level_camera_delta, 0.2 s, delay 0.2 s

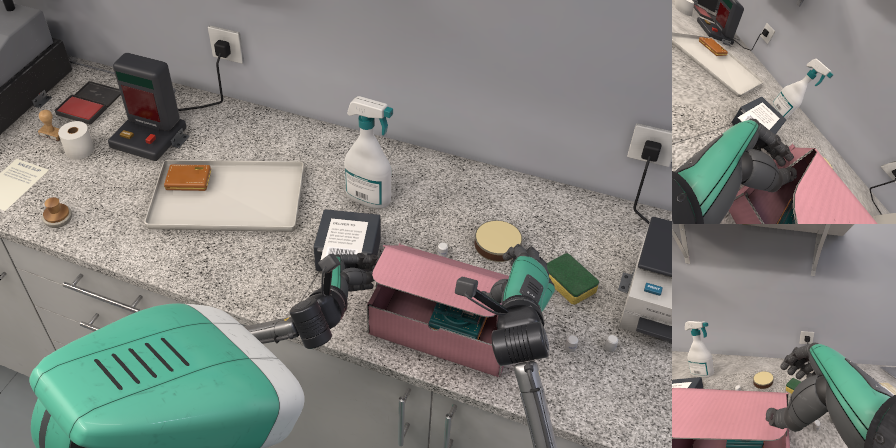R 214 1034 872, -25 73 63, 62 -38 68, 60, tips 15 9 125, 21 85 125, 4 85 126, -13 85 122, -27 87 109. L 28 1147 1000, 85 32 42, 49 -17 -86, 8, tips 16 -32 126, 22 -55 126, 4 -56 127, -12 -51 122, -27 -50 110. Base. Camera 1295, -3 72 70, 100 5 0

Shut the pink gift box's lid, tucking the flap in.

R427504547493482473500t500500500i500499500r500500500l500500500 L502503500499501501492t501490498i500505498m500504499r500501500l500500500 B500500500
